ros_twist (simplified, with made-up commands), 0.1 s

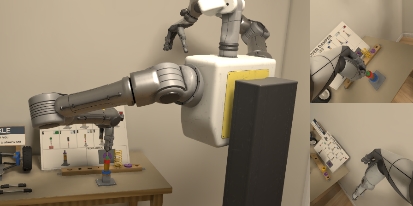R 524 -202 584, 0 0 -100, 100 0 0, 104, tips 9 -10 133, 25 112 135, 7 113 135, -11 113 131. L 548 128 164, -1 -1 -100, -72 69 0, 3, tips 17 -42 134, 26 -61 135, 6 -60 134, -11 -46 60. Base. Camera -839 1092 734, 74 -64 -21, -65 -76 6

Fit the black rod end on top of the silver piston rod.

right_twist: {linear: {x: 0.004, y: 0.000, z: -0.001}, angular: {x: 0.00, y: 0.00, z: 0.00}}
right_gripper: {position: 0.104}
right_thumb: {thumb_x: 0.000, thumb_y: 0.000, thumb_z: 0.000}
right_index: {index_x: 0.000, index_y: 0.000, index_z: 0.000}
right_middle: {middle_x: 0.000, middle_y: 0.000, middle_z: 0.000}
right_ring: {ring_x: 0.000, ring_y: 0.000, ring_z: 0.000}
left_twist: {linear: {x: 0.004, y: 0.007, z: -0.001}, angular: {x: -0.01, y: 0.02, z: -1.96}}
left_gripper: {position: 0.000}
left_thumb: {thumb_x: 0.000, thumb_y: 0.000, thumb_z: 0.000}
left_index: {index_x: 0.000, index_y: 0.000, index_z: 0.000}
left_middle: {middle_x: 0.000, middle_y: 0.000, middle_z: 0.000}
left_ring: {ring_x: 0.000, ring_y: 0.000, ring_z: 0.000}
cmd_vel: {linear: {x: 0.000, y: 0.000}, angular: {z: 0.00}}
